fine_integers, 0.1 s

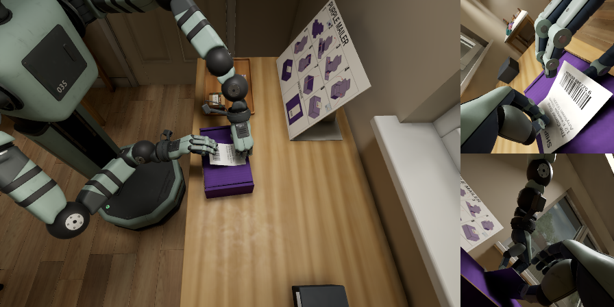R 526 -56 903, 90 15 -41, 40 5 91, 35, tips 13 15 104, 18 63 105, 3 63 105, -11 64 102. L 603 -30 865, 0 0 -100, -47 88 0, 0, tips 10 -37 100, 17 -35 101, 5 -40 103, -11 -42 102. Base. Camera 654 -360 1476, -11 46 -88, 97 23 0
52562,-5587,90257,14158,16500,10871,3500,1254,1528,10396,1757,6292,10508,312,6286,10527,-1062,6352,10200,60336,-2985,86527,-7642,30448,54,0,1045,-3699,9998,1709,-3517,10126,530,-3967,10297,-1087,-4224,10231,0,0,0

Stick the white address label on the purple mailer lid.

52587,-5591,90229,14171,16518,10862,3519,1250,1478,10442,1754,6297,10506,315,6291,10523,-1060,6357,10196,60075,-2916,85720,-7652,30559,169,0,1045,-3299,10098,1909,-4017,10426,330,-4067,10497,-1086,-4224,10233,-8,3,0
